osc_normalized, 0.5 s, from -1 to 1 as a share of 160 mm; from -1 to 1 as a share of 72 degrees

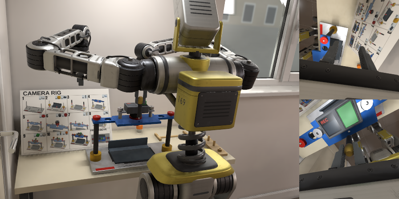R 276 95 306, 0 0 -100, -26 -97 0, 20. L 436 322 352, 0 0 -100, 100 -1 0, 50. Base. Camera -772 477 668, 88 -36 -30, -35 -93 8

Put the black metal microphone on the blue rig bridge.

[0.067, -0.029, -0.115, 0.000, 0.000, 0.000, 0.81, 0.000, 0.000, 0.000, 0.000, 0.000, 0.000, 0.09, 0.000, 0.000, 0.000]
